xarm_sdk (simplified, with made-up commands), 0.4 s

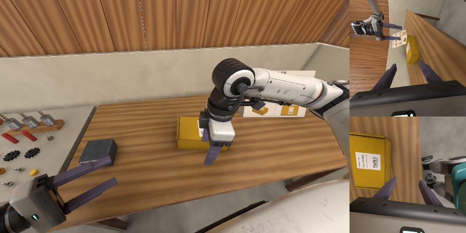R 319 -205 192, 0 0 -100, -91 41 0, 80. L 352 113 184, 32 -92 -22, -28 13 -95, 80. Base. Head -19 43. Camera 148 -27 551, 69 -24 -68, -33 -94 0
right.set_servo_cartesian([319.4, -204.7, 192.4, -180.0, 0.2, -114.1])
right.set_gripper_position(529)
left.set_servo_cartesian([352.4, 113.3, 183.9, -102.9, -12.7, -157.9])
left.set_gripper_position(531)
base.move(0.0, 0.0, 0.0)
head.move(-19.2, 42.8)

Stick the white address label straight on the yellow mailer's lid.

finish()
